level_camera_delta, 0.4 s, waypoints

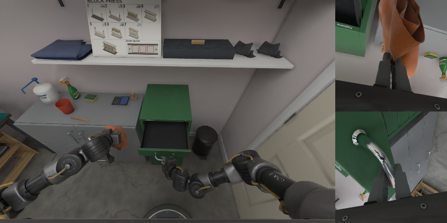R -23 783 303, -41 60 69, -2 74 -67, 12. L -279 581 364, -8 68 73, -100 -3 -8, 5. Base. Head 0 48. Camera 1637, 0 74 67, 100 0 0

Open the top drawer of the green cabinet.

R500500476499500501488 L500499499500500500502 B500500500
